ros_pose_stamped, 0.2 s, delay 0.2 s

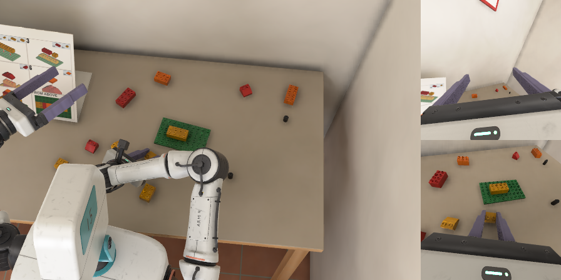R 460 7 22, 65 -26 -71, -36 -93 0, 30. L 438 183 410, 86 -51 -7, -44 -80 41, 128. Base. Camera -165 -304 1520, 43 9 -90, 24 -97 2
right_pose: {position: {x: 0.4596, y: 0.0071, z: 0.0224}, orientation: {x: 0.909, y: -0.171, z: 0.373, w: 0.072}}
right_gripper: {position: 0.0303}
left_pose: {position: {x: 0.4378, y: 0.1830, z: 0.4099}, orientation: {x: 0.730, y: -0.040, z: 0.604, w: 0.316}}
left_gripper: {position: 0.1280}
base: {forward: 0.0000, left: 0.0000, turn_left: 0.000}

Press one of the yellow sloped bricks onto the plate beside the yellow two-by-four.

right_pose: {position: {x: 0.4625, y: 0.0071, z: 0.0539}, orientation: {x: 0.911, y: -0.157, z: 0.375, w: 0.066}}
right_gripper: {position: 0.0000}
base: {forward: 0.0001, left: 0.0000, turn_left: 0.000}
